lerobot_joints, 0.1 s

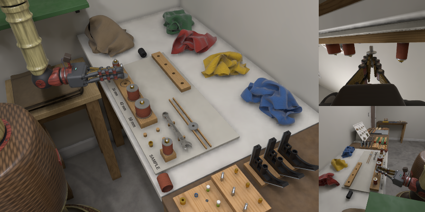R joints -51 23 61 99 -106 91 4, 497 157 93, 92 -39 0, 39 92 1, 6. Torso joints 244. Base. Camera 310 -681 705, 27 67 -69, 90 -43 -7
{"j1.pos": -51.4, "j2.pos": 23.4, "j3.pos": 61.2, "j4.pos": 98.5, "j5.pos": -105.8, "j6.pos": 91.0, "j7.pos": 4.0, "grip.pos": 5, "t1.pos": 243.8, "forward.pos": 0.0, "left.pos": 0.0, "turn_left.pos": 0.0}

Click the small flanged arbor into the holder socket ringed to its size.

{"j1.pos": -51.1, "j2.pos": 24.2, "j3.pos": 61.8, "j4.pos": 98.0, "j5.pos": -106.5, "j6.pos": 91.7, "j7.pos": 4.7, "grip.pos": 0, "t1.pos": 243.8, "forward.pos": 0.0, "left.pos": 0.0, "turn_left.pos": 0.0}
